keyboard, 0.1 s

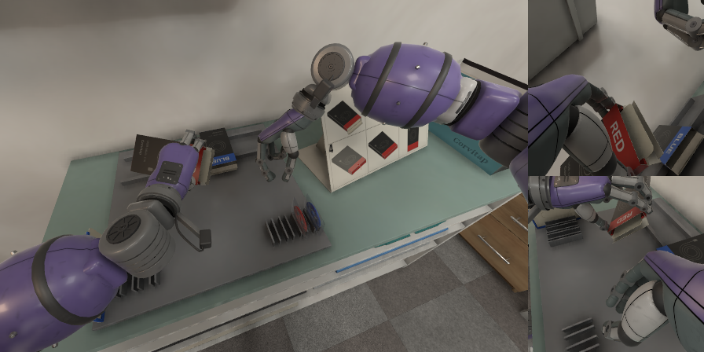R 30 343 297, 6 85 -52, -91 26 32, 18, tips 15 30 124, 23 63 125, 7 63 125, -10 40 66. L -158 340 327, -15 69 71, -19 68 -70, 84, tips 15 3 125, 24 -96 126, 6 -96 125, -10 -43 56. Base. Head -19 49. Camera 488, 0 76 65, 100 0 0

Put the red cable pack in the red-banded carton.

R> d4 s2 i1 q4 j1 L> x15
